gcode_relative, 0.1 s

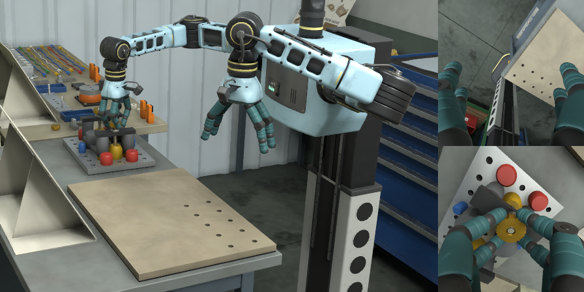R 428 -420 133, 0 -1 -100, 80 60 0, 10, tips 19 -13 130, 19 14 130, -19 15 131, -19 -15 131. L 434 316 334, 0 0 -100, 57 -82 0, 112, tips 19 66 131, 19 -66 131, -19 -66 131, -19 66 131. Base. Camera 1139 1526 831, -45 -82 -35, -88 46 5

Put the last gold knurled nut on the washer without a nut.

T1 G91 G1 X-0.1 Y0.1 Z-1.0 A0.0 B-0.1 C1.5 S8.6
T1 M100 (thumb) 0.0 -4.1 1.0
T1 M100 (index) -1.0 7.1 2.0
T1 M100 (middle) -1.0 7.1 2.0
T1 M100 (ring) -1.0 -7.1 2.0
